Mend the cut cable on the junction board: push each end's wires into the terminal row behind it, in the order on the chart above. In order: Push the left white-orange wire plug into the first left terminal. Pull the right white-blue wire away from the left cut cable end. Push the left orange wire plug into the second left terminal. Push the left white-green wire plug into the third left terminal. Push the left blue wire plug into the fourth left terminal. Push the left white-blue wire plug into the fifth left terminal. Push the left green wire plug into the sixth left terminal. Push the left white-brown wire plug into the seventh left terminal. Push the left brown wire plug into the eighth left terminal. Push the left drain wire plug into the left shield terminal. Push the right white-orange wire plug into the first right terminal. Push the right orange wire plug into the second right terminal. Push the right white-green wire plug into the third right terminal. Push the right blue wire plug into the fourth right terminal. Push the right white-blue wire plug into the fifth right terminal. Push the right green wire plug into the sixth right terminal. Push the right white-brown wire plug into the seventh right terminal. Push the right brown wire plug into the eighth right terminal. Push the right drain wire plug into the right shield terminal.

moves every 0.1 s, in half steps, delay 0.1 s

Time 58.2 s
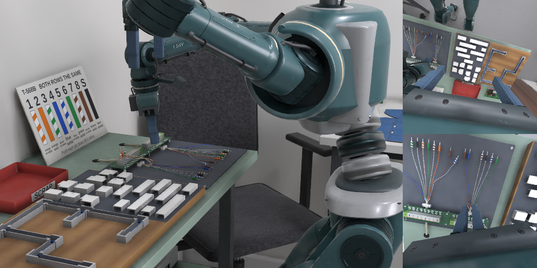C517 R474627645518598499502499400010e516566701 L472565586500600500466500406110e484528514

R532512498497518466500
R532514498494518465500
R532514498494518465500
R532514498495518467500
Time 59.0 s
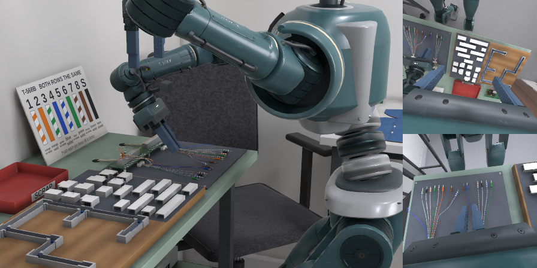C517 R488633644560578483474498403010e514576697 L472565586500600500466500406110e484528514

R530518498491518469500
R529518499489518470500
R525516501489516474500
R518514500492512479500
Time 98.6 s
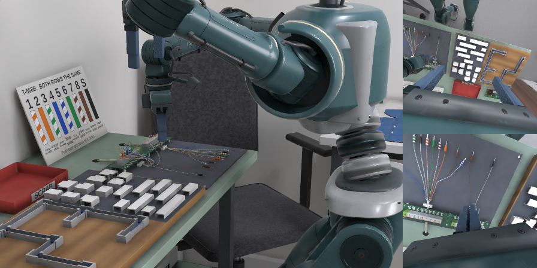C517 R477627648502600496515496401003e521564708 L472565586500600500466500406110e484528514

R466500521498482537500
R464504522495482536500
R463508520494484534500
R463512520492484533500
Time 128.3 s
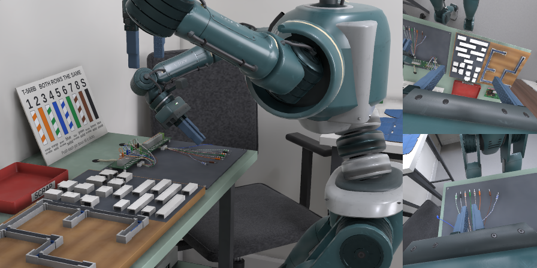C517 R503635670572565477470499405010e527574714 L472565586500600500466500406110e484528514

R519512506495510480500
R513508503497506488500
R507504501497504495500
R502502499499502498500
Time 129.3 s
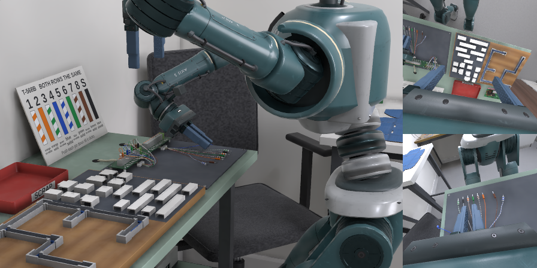C517 R507638671578554469463500407010e528578714 L472565586500600500466500406110e484528514

R529504490497500495500
R540506487496500493495
R540506487496498493500
R530508489496498493500
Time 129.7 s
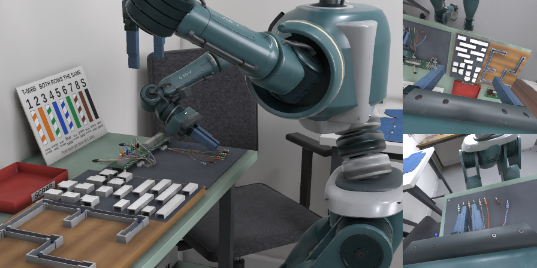C517 R513639669580551468463500407007e530579716 L472565586500600500466500406110e484528514

R517508494498500496500
R508506498
R504502498
R501502497
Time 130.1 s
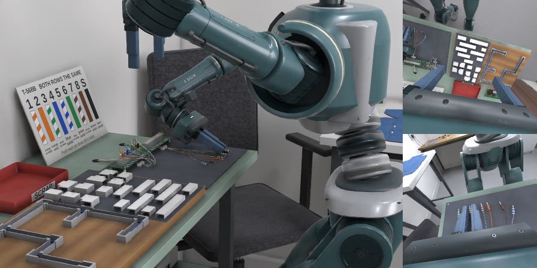C517 R517640668581549468463500407007e532581717 L472565586500600500466500406110e484528514

R498502496
R499502498495500503500
R500502500487500504500
R501504502481500507500
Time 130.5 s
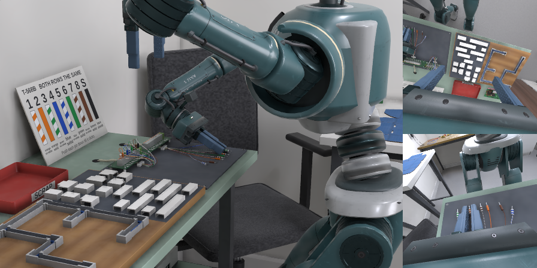C517 R517640668581549467463497407007e532581717 L472565586500600500466500406110e484528514

R500506500479500508500
R500504500487500506500e504502505
R500504500495500503500
R500502500
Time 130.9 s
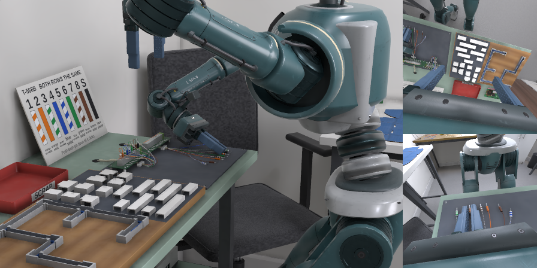C517 R517641668579548461464485408007e534582718 L472565586500600500466500406110e484528514

hold
hold
hold
hold
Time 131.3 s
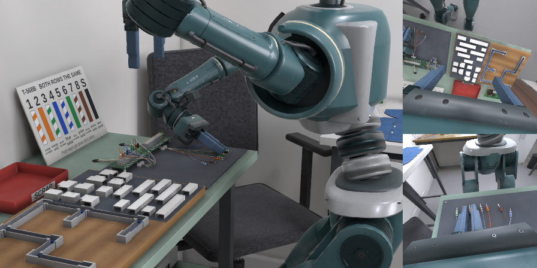C517 R517641668579548461464485408007e534582718 L472565586500600500466500406110e484528514

hold
hold
hold
hold
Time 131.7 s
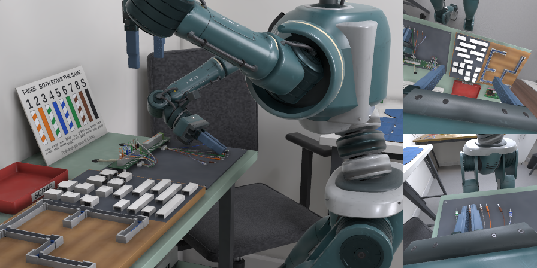C517 R517641668579548461464485408007e534582718 L472565586500600500466500406110e484528514

hold
hold
hold
hold
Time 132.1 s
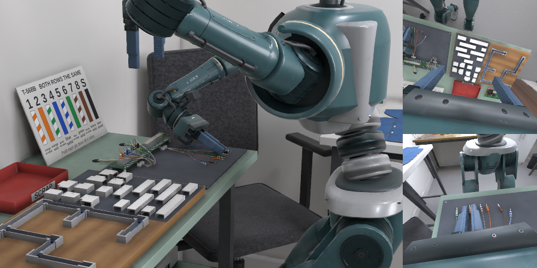C517 R517641668579548461464485408007e534582718 L472565586500600500466500406110e484528514

hold
hold
R500502500500500500493
hold
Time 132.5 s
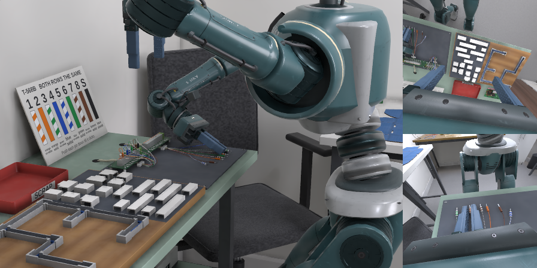C517 R517641668579548461464485408007e534582718 L472565586500600500466500406110e484528514

hold
R500502500503500501500
R498498501504498505500
R495492503508494512500
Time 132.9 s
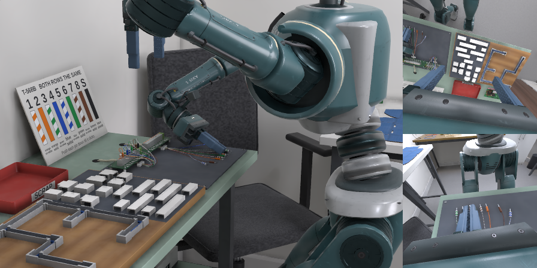C517 R517641668579548461464485408003e534582718 L472565586500600500466500406110e484528514

R487482506511490519500
R479476508513488527500
R473474509513486531500
R472476511513484531500
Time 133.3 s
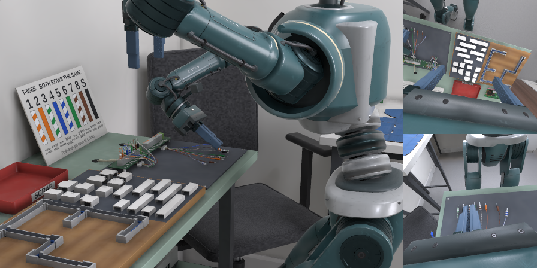C517 R514637669573562471473487405003e534577720 L472565586500600500466500406110e484528514

R470476512512482530500
R470476511512484530500e494460501
R470478511511484530500
R469478513511482532500
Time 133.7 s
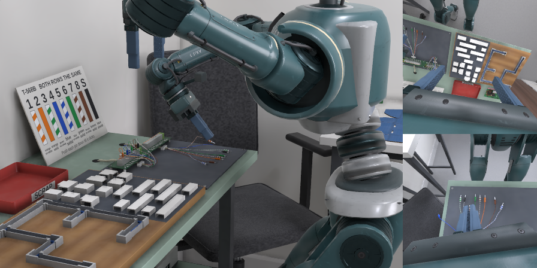C517 R507632671559579485487491401003e534570721 L472565586500600500466500406110e484528514

R467482514510482533500
R467486514505482533500
R469492513500482531500
R467494514498482532500
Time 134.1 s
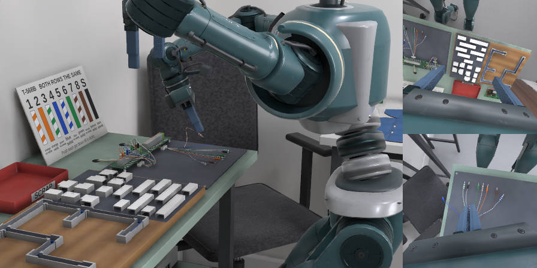C517 R500629674540591496502495400003e535564722 L472565586500600500466500406110e484528514

R467496514496482533500
R467496514496482533500
R465496515496482533500
R464496513497480535500
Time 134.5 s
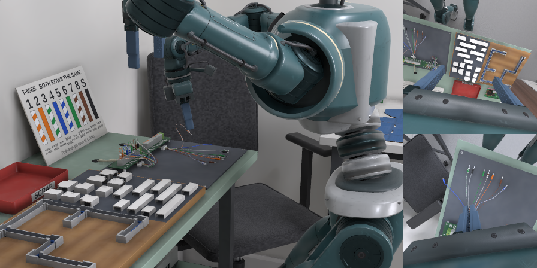C517 R494628677518598497516494402003e540562725 L472565586500600500466500406110e484528514

R464496513497480535500
R465496515496480533500
R464498513496482533500
R461500508493482532500
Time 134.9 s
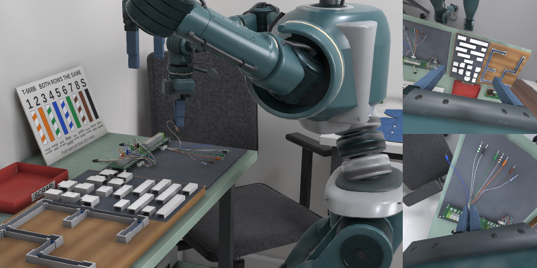C517 R486627679495600495531497405003e546563729 L472565586500600500466500406110e484528514

R459502498493482530500
R454506487490482529500
R451510477487482529500
R447514475485480529500e499518498
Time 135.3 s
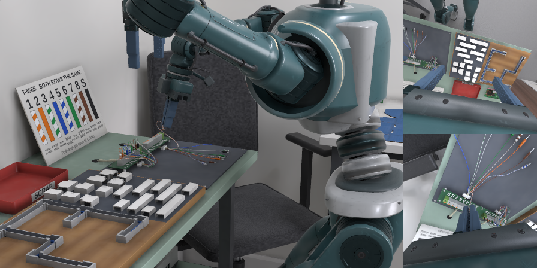C517 R477628678474596487544499410003e550565731 L472565586500600500466500406110e484528514

R452512475486482527500
R462510481490486520500
R475506485494492514500
R488502493497496508500e497496499
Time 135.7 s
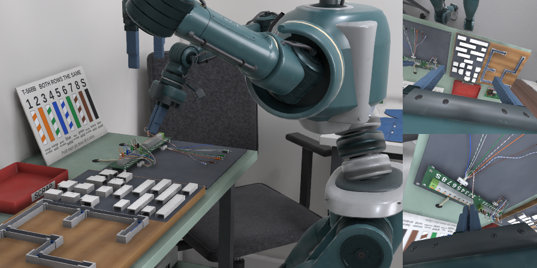C517 R468630673461589475554500416003e550569730 L472565586500600500466500406110e484528514

R494500496497498504500e495488498
Re495488498
hold
R500500500
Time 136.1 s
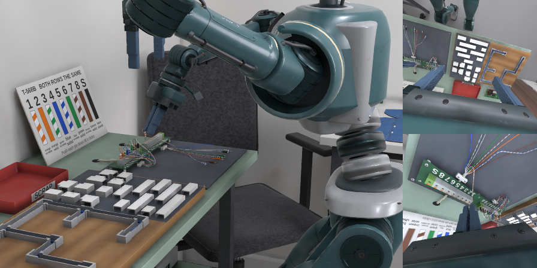C517 R467631673459587473555500416003e549568730 L472565586500600500466500406110e484528514

hold
hold
R500504500
R502508499
R502510499
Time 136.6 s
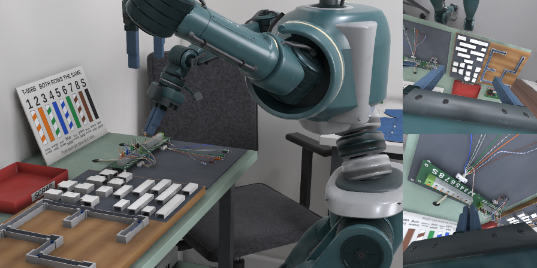C517 R467631673459587473555500416003e549568730 L472565586500600500466500406110e484528514

R502510499
R501510502
R501510502
R500508500
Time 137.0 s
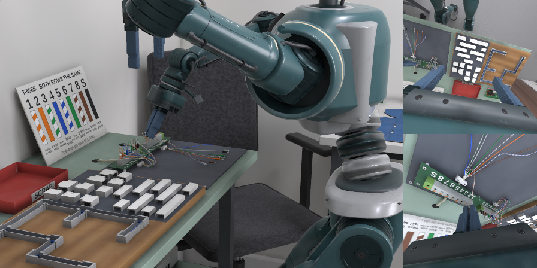C517 R467633673459587473555500416003e549568730 L472565586500600500466500406110e484528514

R500508500
hold
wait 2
R500506500
R500510500
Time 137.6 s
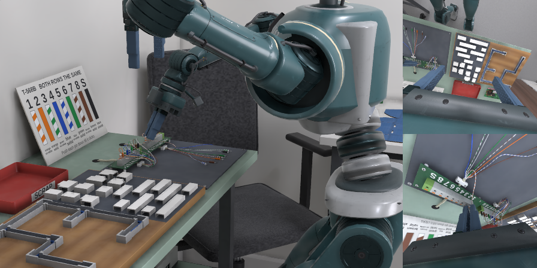C517 R467634673459587473555500416003e549569730 L472565586500600500466500406110e484528514

R500514500
R500514500
R500512500
hold
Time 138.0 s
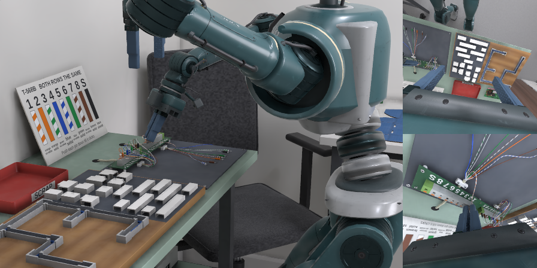C517 R467635673459587473555500416003e549570730 L472565586500600500466500406110e484528514

hold
R500506500
R500502500
R500500500
R500498500
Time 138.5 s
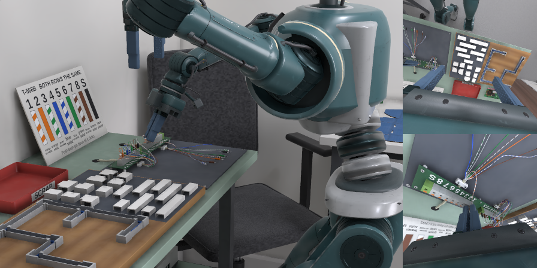C517 R467635673459587473555500416003e549570730 L472565586500600500466500406110e484528514

hold
R500498500500500500510
R500498500500500500507
hold
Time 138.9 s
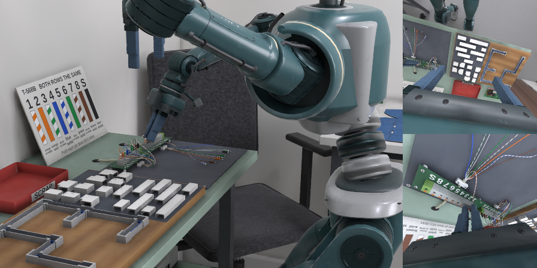C517 R467635673459587473555500416011e549570730 L472565586500600500466500406110e484528514

hold
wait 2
R505490502504504494500
R509482505508510485500
R514474502512516479500
